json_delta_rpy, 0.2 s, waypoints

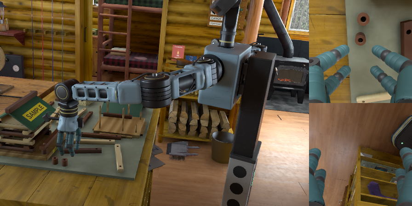R 232 -647 135, 0 0 -100, -59 81 0, 112, tips 19 -66 131, 19 66 131, -19 66 131, -19 -66 131. L 440 536 81, 0 -1 -100, 34 -94 1, 32, tips 19 24 131, 19 -24 131, -19 -24 131, -19 24 131. Base. Camera -209 1324 629, 37 -87 -34, -91 -42 8

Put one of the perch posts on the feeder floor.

{"right": {"position": {"x": -0.4, "y": -0.4, "z": -0.2}, "index": {"index_x": 0.0, "index_y": -0.1, "index_z": 0.0}}, "left": {"position": {"x": -0.2, "y": -0.1, "z": -2.2}, "rotation": {"roll": 0.2, "pitch": -0.1, "yaw": 0.0}, "thumb": {"thumb_x": 0.0, "thumb_y": 0.2, "thumb_z": 0.0}, "index": {"index_x": 0.0, "index_y": 0.1, "index_z": 0.0}, "middle": {"middle_x": 0.0, "middle_y": 0.1, "middle_z": 0.1}, "ring": {"ring_x": 0.0, "ring_y": -0.7, "ring_z": 0.1}}}
